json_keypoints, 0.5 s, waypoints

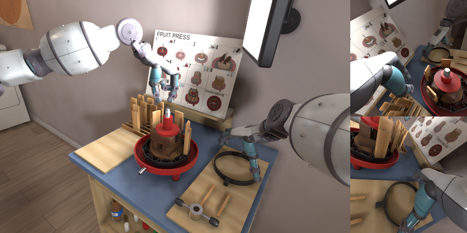R 833 -96 47, 0 0 -100, 51 86 0, 119, tips 22 -38 136, 30 153 137, 6 153 138. L 785 202 207, -8 -9 -99, -87 49 2, 9, tips 21 -37 153, 24 -77 155, 8 -54 92. Base. Camera 273 -244 489, 70 54 -47, 63 -78 5
{"right": {"points": [833.2, -95.9, 167.0, 797.4, -155.2, 46.9, 868.9, -36.0, 47.1], "thumb": [21.6, -38.0, 136.2], "index": [30.4, 153.0, 137.0], "middle": [5.6, 153.3, 138.1]}, "left": {"points": [794.4, 213.0, 326.4, 772.5, 208.9, 207.6, 797.3, 194.8, 207.0], "thumb": [21.2, -36.7, 153.0], "index": [23.5, -76.9, 154.8], "middle": [8.2, -54.3, 92.4]}, "base": [0.0, 0.0, 0.000]}

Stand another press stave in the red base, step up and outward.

{"right": {"points": [833.5, -96.1, 167.2, 797.6, -155.4, 47.1, 869.1, -36.2, 47.3], "thumb": [21.6, -37.9, 136.2], "index": [30.3, 153.1, 136.9], "middle": [5.7, 153.4, 137.8]}, "left": {"points": [792.7, 261.4, 299.7, 784.4, 257.4, 179.2, 812.9, 258.5, 180.6], "thumb": [21.5, -37.5, 153.6], "index": [23.5, -78.2, 154.8], "middle": [9.0, -54.3, 92.8]}, "base": [-0.1, 0.1, 0.000]}
